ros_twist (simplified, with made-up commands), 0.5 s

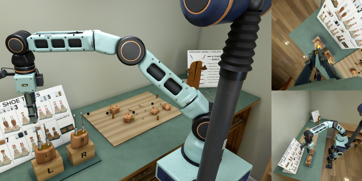R 464 466 326, 1 3 -100, 93 -38 0, 11. Base. Camera -308 594 811, 69 -55 -47, -61 -79 3

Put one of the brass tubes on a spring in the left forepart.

twist: {linear: {x: -0.001, y: -0.002, z: -0.026}, angular: {x: 0.05, y: -0.01, z: 0.00}}
gripper: {position: 0.000}
cmd_vel: {linear: {x: 0.000, y: 0.000}, angular: {z: 0.000}}
